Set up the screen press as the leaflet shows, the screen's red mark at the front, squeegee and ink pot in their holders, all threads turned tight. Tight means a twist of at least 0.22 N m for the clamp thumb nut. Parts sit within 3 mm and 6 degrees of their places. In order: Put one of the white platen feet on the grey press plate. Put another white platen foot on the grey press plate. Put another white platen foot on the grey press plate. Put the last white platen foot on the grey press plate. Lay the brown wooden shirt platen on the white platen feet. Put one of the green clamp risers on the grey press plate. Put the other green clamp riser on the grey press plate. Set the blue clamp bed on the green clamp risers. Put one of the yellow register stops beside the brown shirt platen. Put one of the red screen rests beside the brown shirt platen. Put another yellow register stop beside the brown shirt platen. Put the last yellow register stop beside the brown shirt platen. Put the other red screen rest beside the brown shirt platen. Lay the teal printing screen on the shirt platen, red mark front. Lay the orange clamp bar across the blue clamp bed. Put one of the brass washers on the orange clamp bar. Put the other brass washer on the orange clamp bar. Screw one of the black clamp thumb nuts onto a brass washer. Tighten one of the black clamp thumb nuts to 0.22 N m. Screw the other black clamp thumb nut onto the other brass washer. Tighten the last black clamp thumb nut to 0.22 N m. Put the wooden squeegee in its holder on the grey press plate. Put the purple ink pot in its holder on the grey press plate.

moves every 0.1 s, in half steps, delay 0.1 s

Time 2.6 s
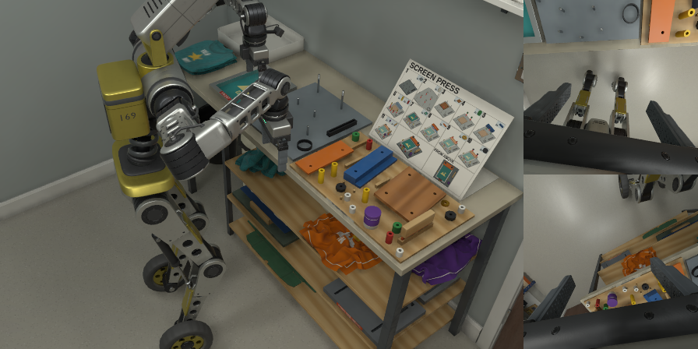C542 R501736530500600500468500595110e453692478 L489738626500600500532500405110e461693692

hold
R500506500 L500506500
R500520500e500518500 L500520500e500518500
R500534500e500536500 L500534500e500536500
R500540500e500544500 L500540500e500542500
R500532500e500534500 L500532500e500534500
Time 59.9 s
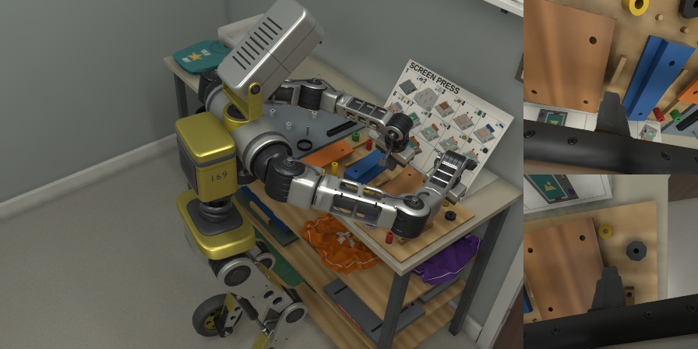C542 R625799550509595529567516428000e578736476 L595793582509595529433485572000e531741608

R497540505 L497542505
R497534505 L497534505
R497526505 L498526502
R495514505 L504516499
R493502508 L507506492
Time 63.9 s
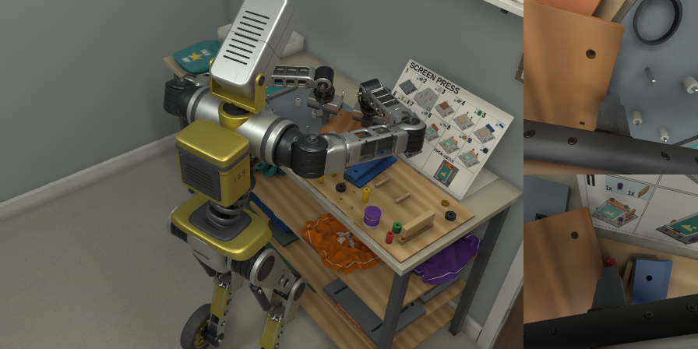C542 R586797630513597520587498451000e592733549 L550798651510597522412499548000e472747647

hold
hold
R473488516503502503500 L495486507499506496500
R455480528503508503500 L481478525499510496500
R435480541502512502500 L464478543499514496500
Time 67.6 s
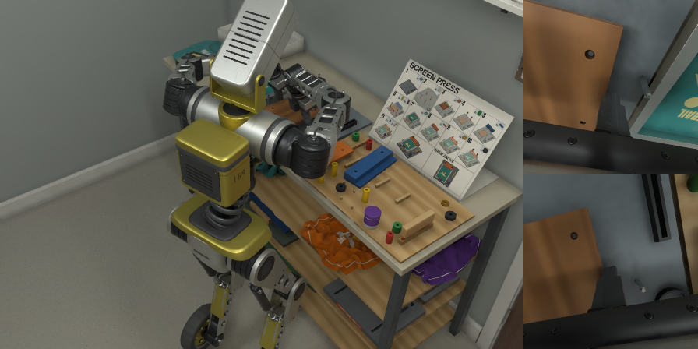C542 R535804661524596512555496417000e548739589 L511804696523596515443500582000e433747658

R506474489
R507448494 L508506490498502498500
R502420498
R502400498
R504390499 L502506498
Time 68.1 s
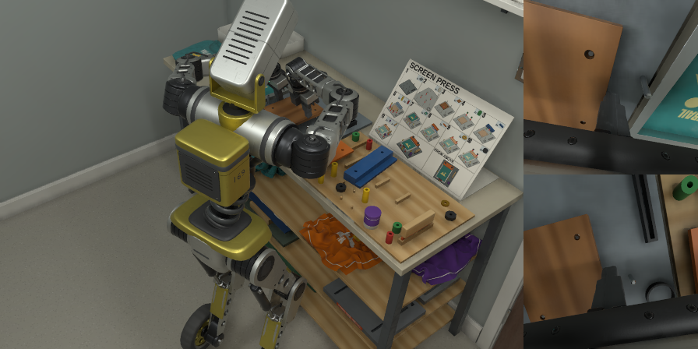C542 R535794659524596513556498417000e553733587 L511804696523596515443501582000e433747658

R502390502 L495502507
R500390498 L494484510
R502394491500502500500 L498458502500502500500
R516406468500506502500 L516446472499508504500
R531424444499508504540 L536452441500514508538
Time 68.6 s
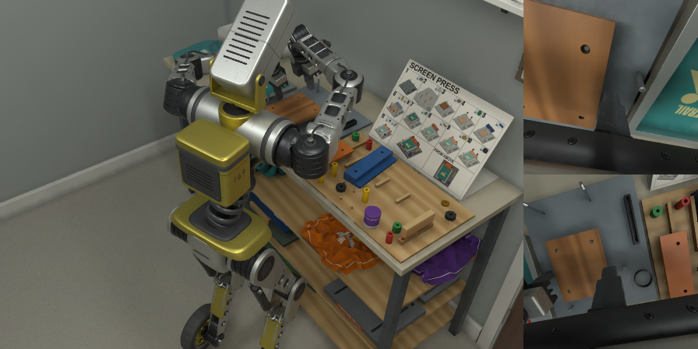C542 R536764659523596513555498417000e555718586 L511801697523596514444502583000e433745658

R545452423499512506540 L550470420499518513500
R550476409500516508540 L553488413497520513500
R553494403500516508533e590486423 L556498410497522513500
R552502401498516509500e582484417 L556500410497522513500
R552502399498516509500 L556500408497522513500
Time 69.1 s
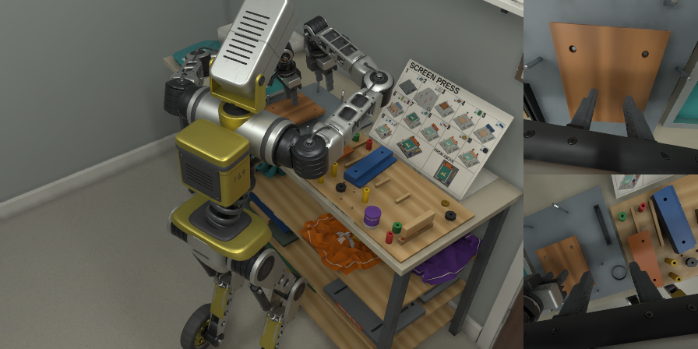C542 R547752638519597512546502411060e574712572 L523794677515598509459498591038e443743658

R552502399498516509500 L556502408496522511500
R552504399498516509500 L556500408494522511500
R552504401495516507500 L554500411494522511500
R552504401495516507500 L553504415494522511500
R550502401497518507500 L547508422496520509500
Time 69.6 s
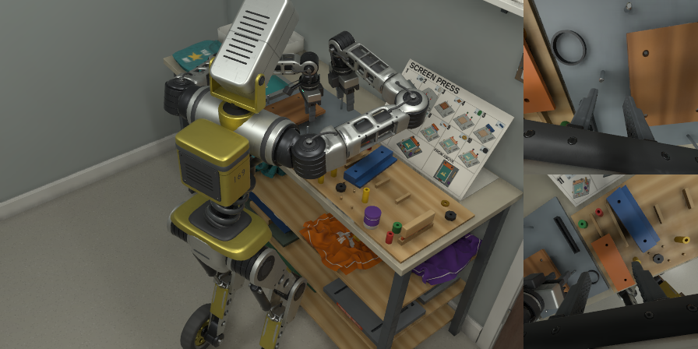C542 R560752612514599509533504406060e591713548 L537794652505600503478498598038e462743654

R552502399497518507500 L533512444497514507500
R550502401496516509500 L520516467497508503500
R550504401496516509500 L509512486
R552502401495516507500 L503504497500500500500
R552500401495516505500
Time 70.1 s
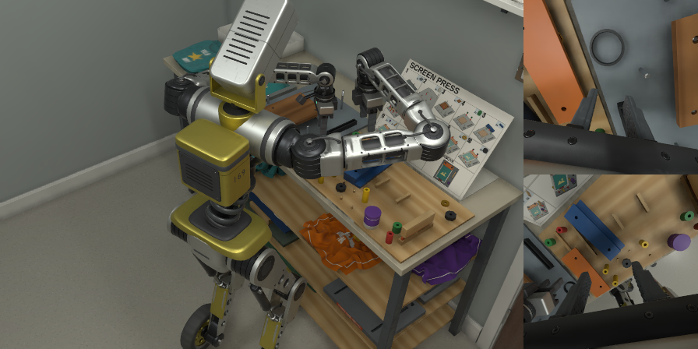C542 R574752585508600505518504402060e598717519 L545797639500600500490500599038e473744648

R550502401497516507500 L500500500
R550502401497516507500
R551500403495516505500
R548500408495516505500
R543500415497514505500
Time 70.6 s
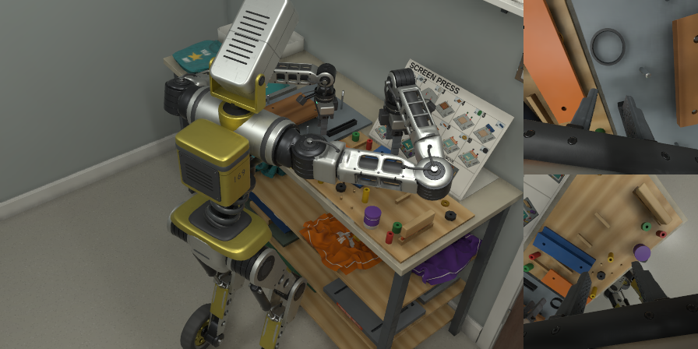C542 R587753559503600502503502400060e593722490 L545797639500600500489500599038e474744648

R535500435497510505500
R523500456497506503500
R512500481498504500500
hold
R500500500
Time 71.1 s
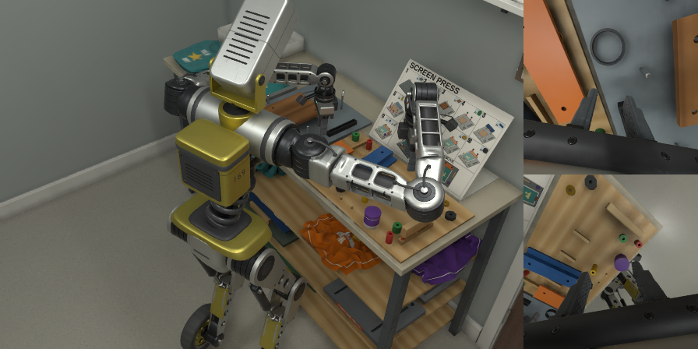C542 R595753543500600500495500400060e586724477 L545797639500600500489500599038e474744648

hold
B500500499
B500500495
B500500487
B500500476
R500500498 B500500466
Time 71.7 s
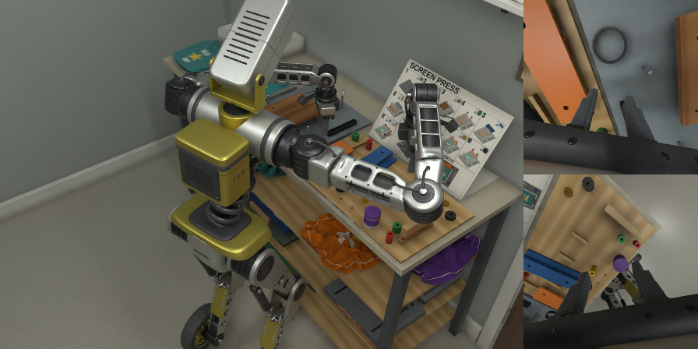C542 R595753541500600500493500400060e585724475 L547797638500600500491500600038e475744648

B500500457
L502500500 B500500449
B500500442
R502500498 L502500498 B500500435
B500500429
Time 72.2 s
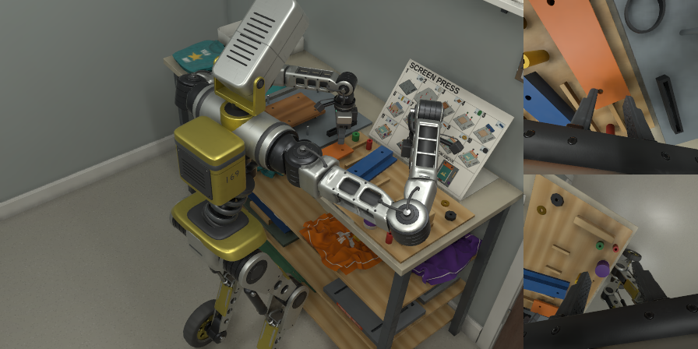C542 R593753521500600500476500403060e572724457 L562797624500600500508500600038e493744645

R500500498 B500500424
B500500421
B500500419
B500500419
B500500419
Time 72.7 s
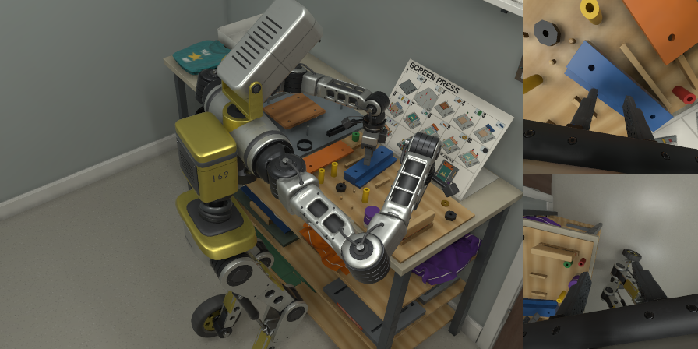C542 R582753487500600500450500414060e543724433 L581797595500600500535500593038e521744635

B500500420
B500500422
B500500426
B500500432
B500500438
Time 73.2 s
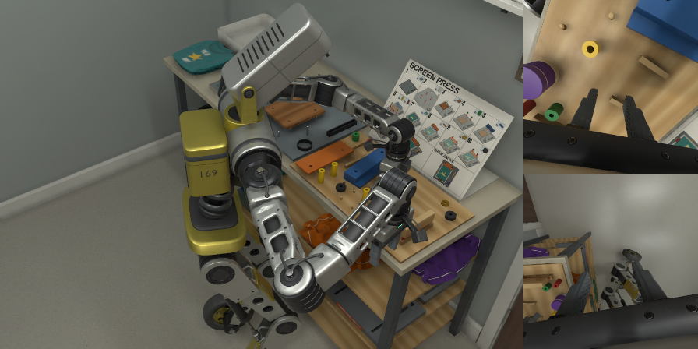C542 R561753458500600500427500432060e508724417 L592797561500600500561500579038e546744617

B500500445
B500500453
B500500462
R502500502 L500500502 B500500471
B500500480
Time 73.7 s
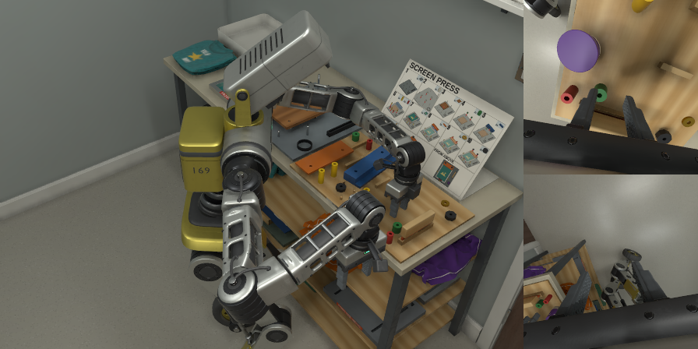C542 R543753442500600500415500447060e483724412 L593797538500600500575500566038e559744601

L500500502 B500500490
R500500502 L500500502
hold
hold
hold
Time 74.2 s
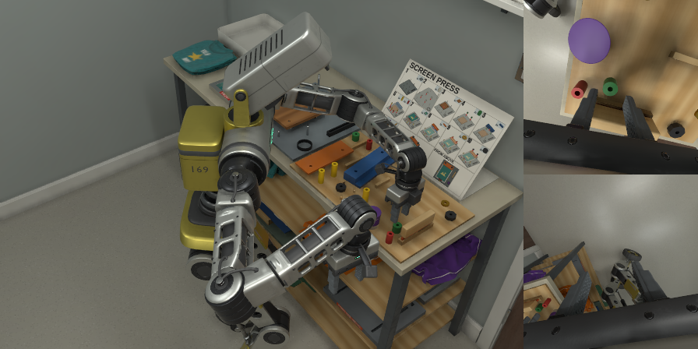C542 R540753440500600500413500451060e479724412 L593797534500600500578500563038e561744598

L500518500
L500536500
L500544498
L500542498
L498536500
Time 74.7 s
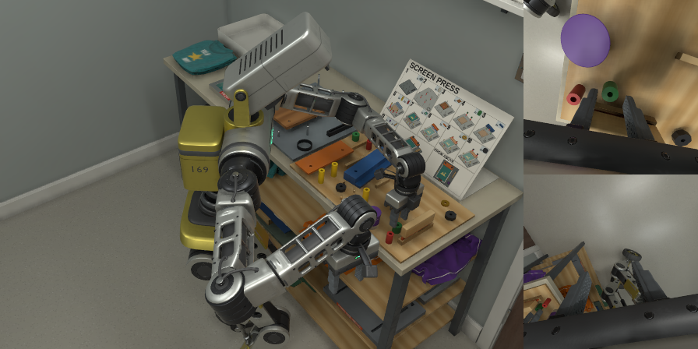C542 R540753440500600500413500451060e479724412 L593803533500600500578500563038e560746598

L500526500
L500514500
hold
hold
L500500500500500500480
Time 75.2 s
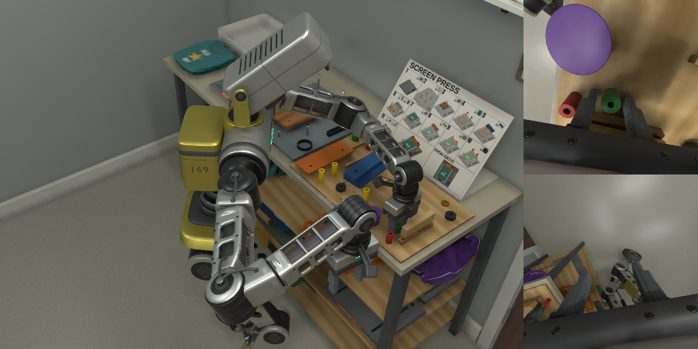C542 R540753440500600500413500451060e479724412 L593809533500600500578500563038e560749597

hold
hold
hold
L500494500
L500468500
L500436502
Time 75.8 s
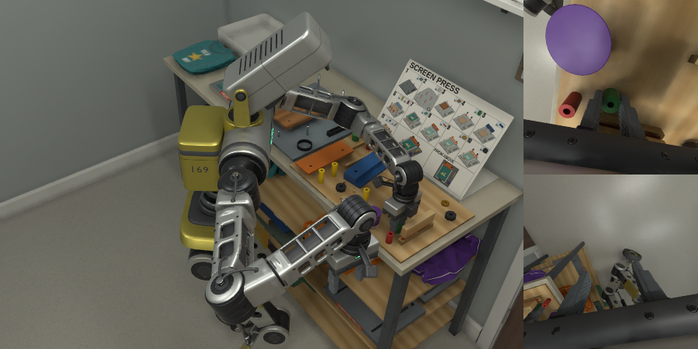C542 R540753440500600500413500451060e479724412 L593809533500600500578500563024e560749597

L500412508
L496404521
L490416549500498502500
L486438579
L485466599500496500500
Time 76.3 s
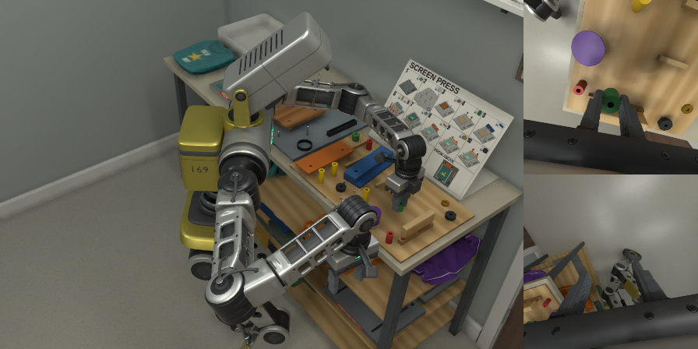C542 R540753440500600500413500451060e479724412 L592789537501600500578500563024e562739604

L484488608
L480500609500496502500
L480502609
L483502610500496502500
L483502610
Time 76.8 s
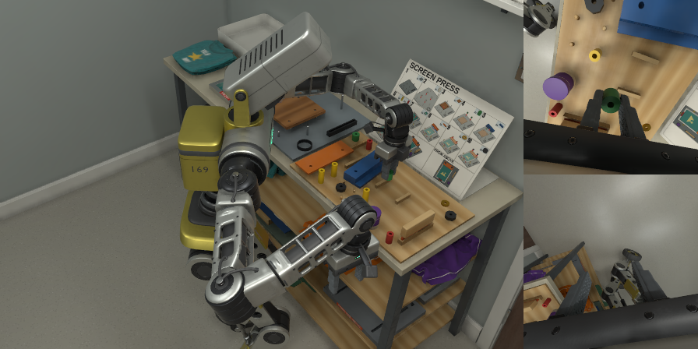C542 R540753440500600500413500451060e479724412 L588783567501600500575500566024e554738630

L480500609502496500500
L482500608502496500500
L483500610
L483500610500498502500
L482500608500496500500
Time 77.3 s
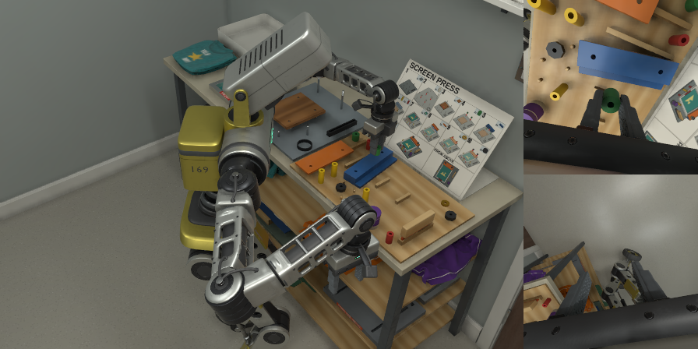C542 R540753440500600500413500451060e479724412 L583783596500600500573500568024e538737652

L482500608500496500500
L481500611500496502500
L483500610500496502500
L482500608500496500500
L480500609502496500500
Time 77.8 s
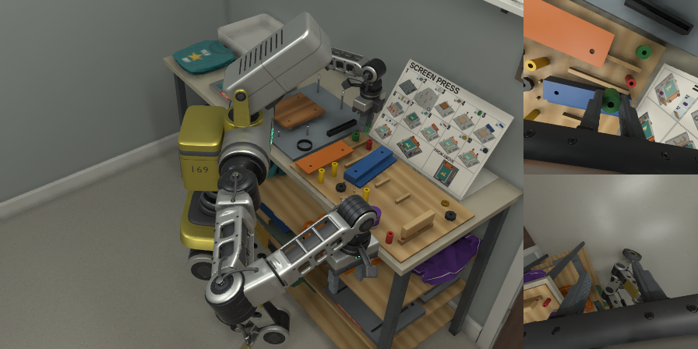C542 R540753440500600500413500451060e479724412 L579783623500600500571500570024e519733665

L480500609502496500500
L483500610
L483500610500496500500
L482500608
L482500608502496500500
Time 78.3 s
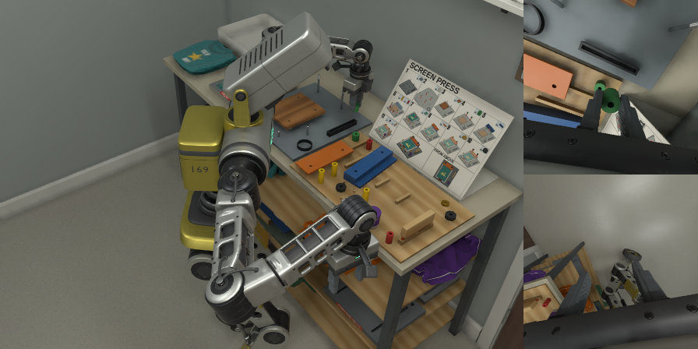C542 R540753440500600500413500451060e479724412 L574783655500600500569500573024e503728670

L482500608502496500500
L484500604500496500500
L484500596
L487500572502498500500
L492500549502498500500
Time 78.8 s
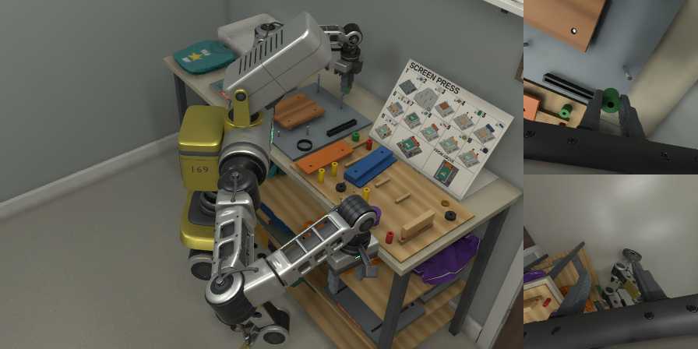C542 R540753440500600500413500451060e479724412 L569783683500600499566501575024e498726671

L497498523
L499500506
hold
hold
L502508500
L502516502
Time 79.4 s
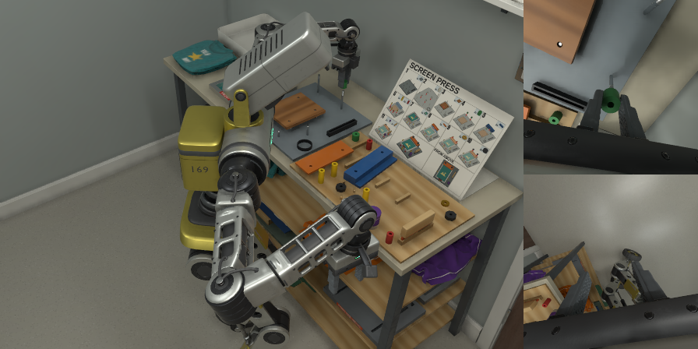C542 R540753440500600500413500451060e479724412 L568783689500600500566500575024e499726671

L502520500
L502518500
L502516500
L500514500
L500508500
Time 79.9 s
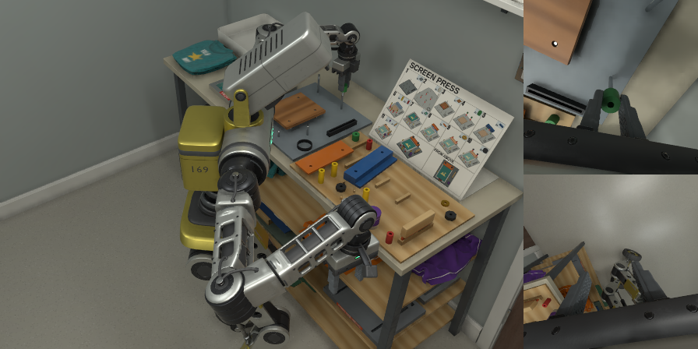C542 R540753440500600500413500451060e479724412 L569788689500600500566500575024e499727671

hold
hold
L500516500
L500532500
L500540500
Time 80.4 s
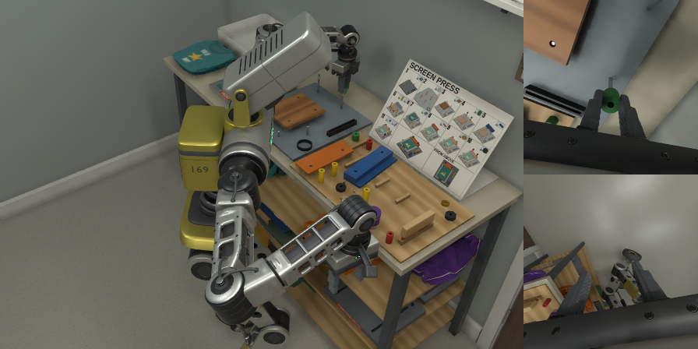C542 R540753440500600500413500451060e479724412 L569790689500600500566500575024e500727671

L500538500
L500548500
L502548502
L500538500
L500536500
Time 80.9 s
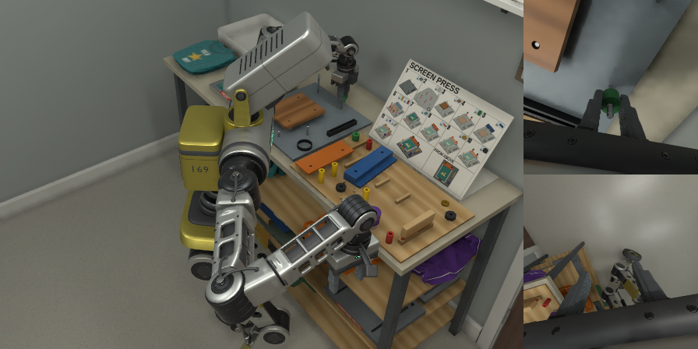C542 R540753440500600500413500451060e479724412 L569800689500600500566500575024e501729670

L500534500
L500528500
hold
L500504500500500500510
L500500500
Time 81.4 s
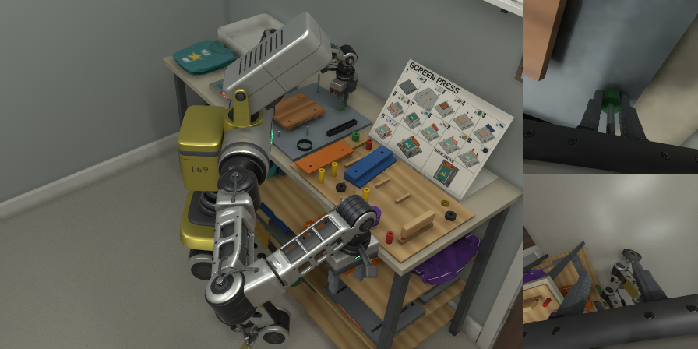C542 R540753440500600500413500451060e479724412 L569808689500600500566500575024e503731670

hold
hold
L500494500
L500470500
L500440500
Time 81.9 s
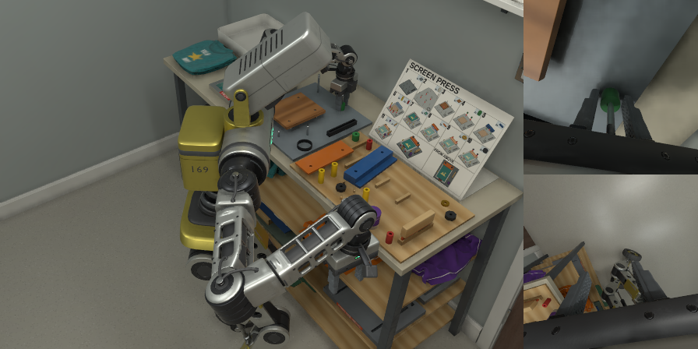C542 R540753440500600500413500451060e479724412 L569808689500600500566500575034e503731670

L500416500
L501404496500502500500
L505416468500510500500
L511438438500520500504
L516464413500528502500
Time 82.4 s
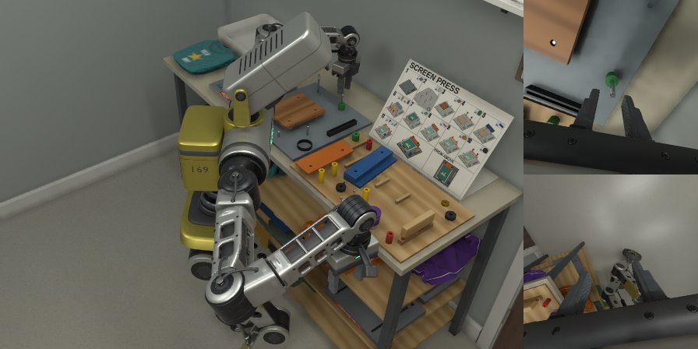C542 R540753440500600500413500451060e479724412 L569787687501600500568499573034e499726671

L517484400500532502500
L518498396498534500500
L518504396498534500500
L519514398498534500500
Re500500500 L518528402500532500500e537512492
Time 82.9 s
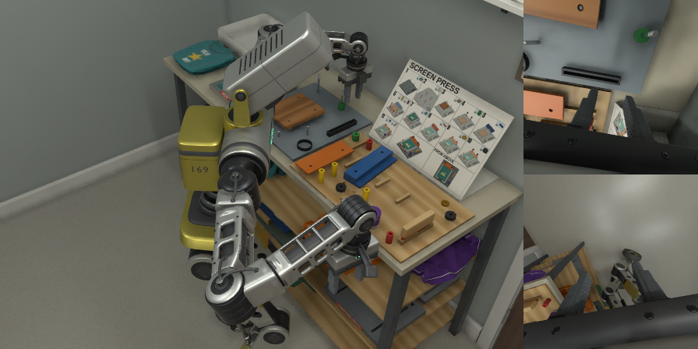C542 R540753440500600500413500451060e479724412 L574783661500600500586500551038e502728670

L512550424500524500500
L509564449500516500500
L503562475498510500500
L502542491
L500522498
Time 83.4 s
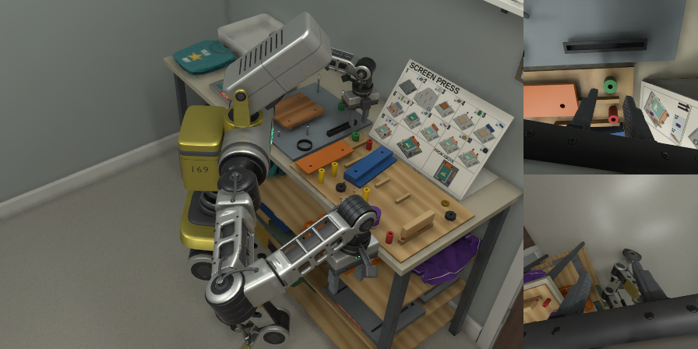C542 R540753440500600500413500451060e479724412 L577795644500600500595500533038e509732668

L500508500
hold
hold
hold
hold
L498524500
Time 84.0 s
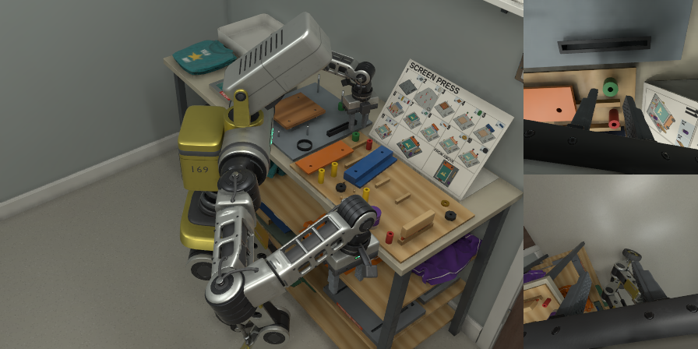C542 R540753440500600500413500451060e479724412 L577798643500600500595500532038e510732668

L498548502
L498554502
L500544502
L498526500
L500508500
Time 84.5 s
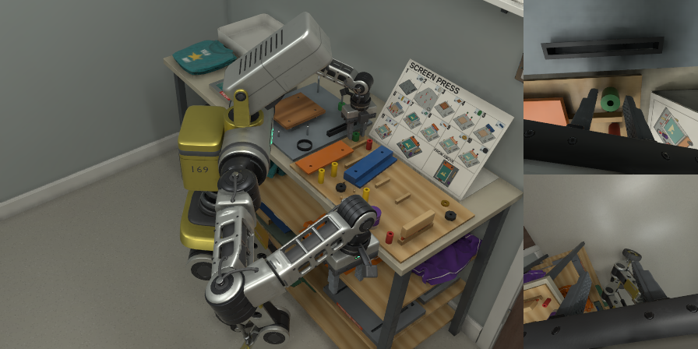C542 R540753440500600500413500451060e479724412 L576809644500600500595500532038e511734668

hold
L500498500500500500480
hold
hold
hold
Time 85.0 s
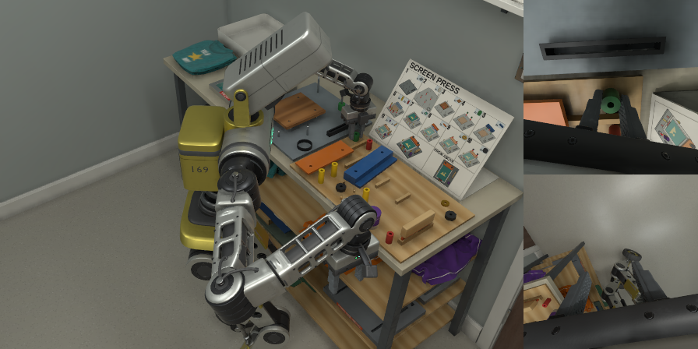C542 R540753440500600500413500451060e479724412 L576809644500600500595500532025e511735668

L500496500
L500472500
L500442500500500500504
L499418504
L495408515500498502500
L484416540500496502500
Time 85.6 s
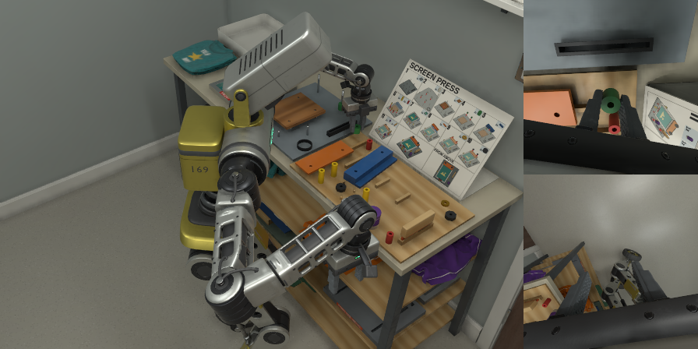C542 R540753440500600500413500451060e479724412 L576798644501600500595500532025e509732668

L475434563500496500500
L469460582500494500500
L465482594500494502500
L462496598500494502500
L462500598500494500500
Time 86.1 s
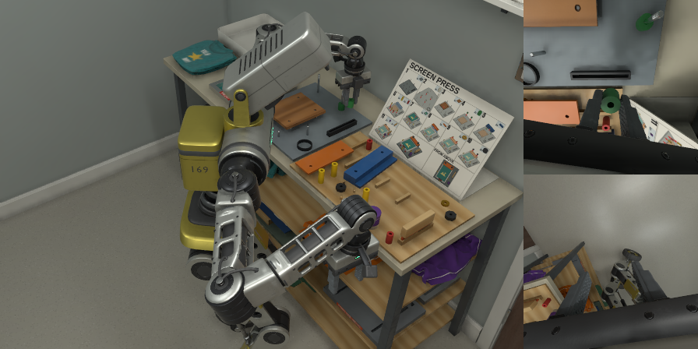C542 R540753440500600500413500451060e479724412 L570783661500600500593500537025e498726671

L462500598500494500500
L463500596502492500500
L463500596502492500500
L464500598500494500500e486500501
L464500598500494500500e496506501
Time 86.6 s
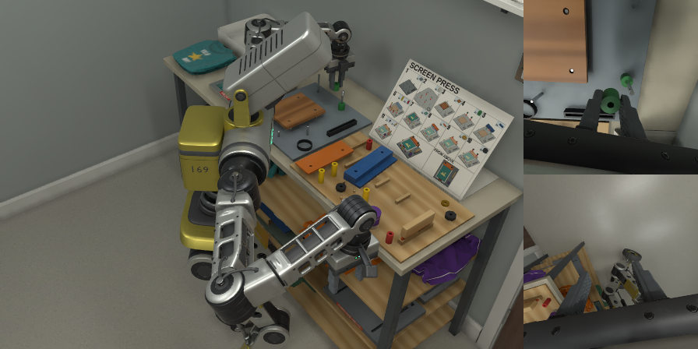C542 R540753440500600500413500451060e479724412 L560783688500600500591500542025e490722671

L463500596502494500500
L465500592502494500500
L469500582502494500500
L477500562
L484500540500498502500
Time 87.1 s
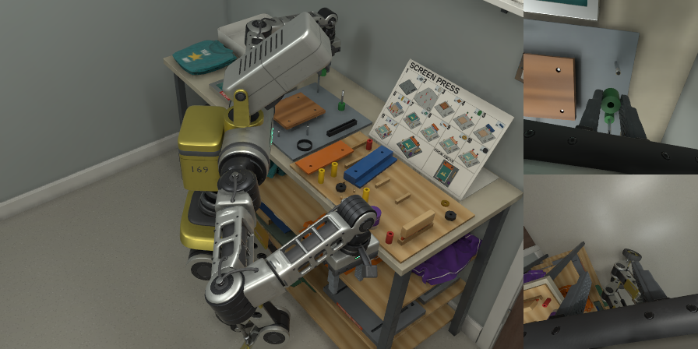C542 R540753440500600500413500451060e479724412 L551783712500600500588500547025e491724671

L494500520500498502500
L499500506
hold
hold
L500508500
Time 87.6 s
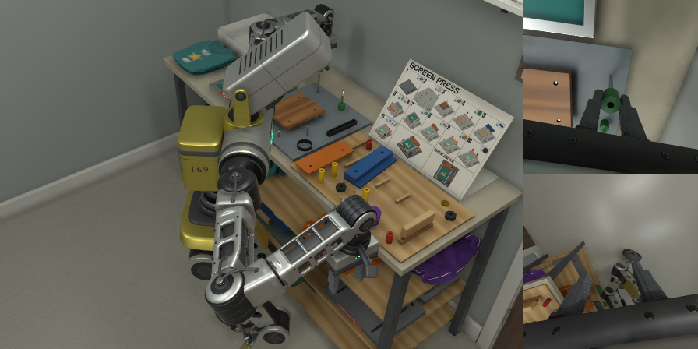C542 R540753440500600500413500451060e479724412 L549783718500600500587500548025e494725671

L500516500
L500520500
L502518500
L502516500
L500514500
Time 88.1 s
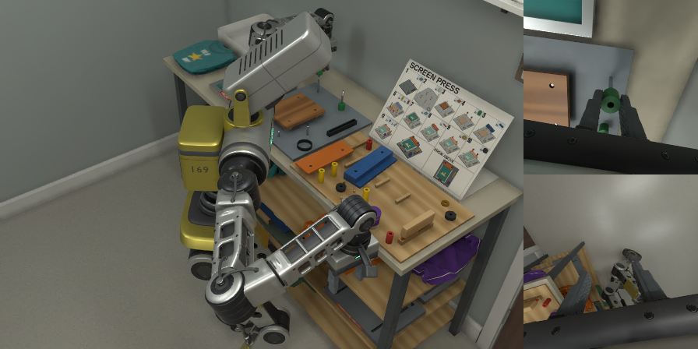C542 R540753440500600500413500451060e479724412 L549787718500600500587500549025e494725671

L500508500
hold
hold
L500516500
L500532500
